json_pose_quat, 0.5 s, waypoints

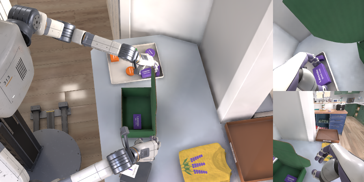R 636 -17 1140, -19 59 -79, 95 31 -1, 26, tips 15 26 124, 23 67 125, 6 67 125, -10 40 67, -22 39 60. L 520 450 885, 0 0 -100, -83 -55 0, 63, tips 15 -8 124, 24 -86 126, 6 -86 125, -10 -40 66, -21 -39 60. Base. Camera 717 -521 2443, -12 47 -87, 96 28 2
{"right": {"position": [0.636, -0.017, 1.140], "rotation": [0.266, -0.558, -0.763, -0.191], "gripper": 0.026, "thumb": [0.015, 0.026, 0.124], "index": [0.023, 0.067, 0.125], "middle": [0.006, 0.067, 0.125], "ring": [-0.010, 0.040, 0.067], "little": [-0.022, 0.039, 0.060]}, "left": {"position": [0.520, 0.450, 0.885], "rotation": [0.001, 0.881, -0.473, 0.000], "gripper": 0.063, "thumb": [0.015, -0.008, 0.124], "index": [0.024, -0.086, 0.126], "middle": [0.006, -0.086, 0.125], "ring": [-0.010, -0.040, 0.066], "little": [-0.021, -0.039, 0.060]}, "base": [0.000, 0.000, 0.000]}

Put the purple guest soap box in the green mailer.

{"right": {"gripper": 0.025, "index": [0.023, 0.067, 0.126], "ring": [-0.010, 0.040, 0.066], "little": [-0.021, 0.039, 0.060]}, "left": {"position": [0.520, 0.450, 0.878], "rotation": [0.000, 0.881, -0.472, 0.001], "gripper": 0.045, "thumb": [0.015, -0.014, 0.124], "index": [0.024, -0.083, 0.126], "middle": [0.006, -0.082, 0.125], "ring": [-0.010, -0.040, 0.065], "little": [-0.021, -0.039, 0.059]}}
